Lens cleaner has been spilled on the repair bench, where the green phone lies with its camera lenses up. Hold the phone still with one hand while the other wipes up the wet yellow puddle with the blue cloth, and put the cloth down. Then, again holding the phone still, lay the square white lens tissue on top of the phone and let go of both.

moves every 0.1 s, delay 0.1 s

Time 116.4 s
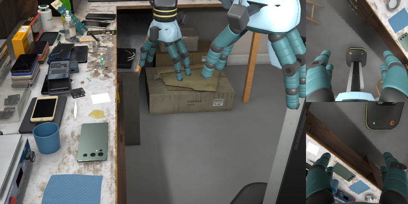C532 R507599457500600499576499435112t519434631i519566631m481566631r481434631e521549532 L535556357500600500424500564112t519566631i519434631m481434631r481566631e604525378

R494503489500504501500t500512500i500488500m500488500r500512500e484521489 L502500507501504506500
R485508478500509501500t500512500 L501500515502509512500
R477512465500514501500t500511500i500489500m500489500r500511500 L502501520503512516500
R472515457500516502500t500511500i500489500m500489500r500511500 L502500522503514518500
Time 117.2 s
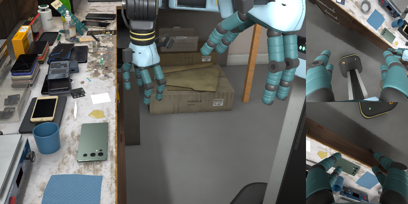C532 R490608433499600500553501415064t519461631i519541632m481541632r481459632e503568507 L534556369468594509448475581112t519566631i519434631m481434631r481566631e628512367

R467518450498519503500t500505500i500496500m500496500r500504500e488518449 L500500522504514519500
R466518451498520503500i500496499m500496499r500504499 L500501521503514518500
R466518451498520503500t500506499i500492499m500492499r500508499 L500501522503514518500
R465518451499519504500t500501500i500498500m500498500r500502500 L500501522503515518500
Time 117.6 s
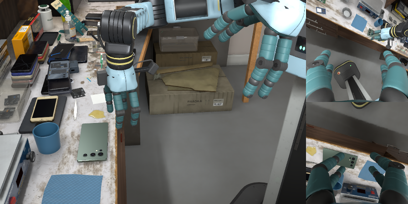C532 R477615416497600500531501405051t519467631i519534631m481534631r481466631e499574488 L533557377450585519470462588112t519566631i519434631m481434631r481566631e637513361

R466520452499519504500 L500501522503515519500
R468524453499519504500 L500501521504515519500
R472530458498518503500t500499500i500501500m500501500r500499500 L500502521504514518500
R475534464498516503500 L500502521504514518500e508520482
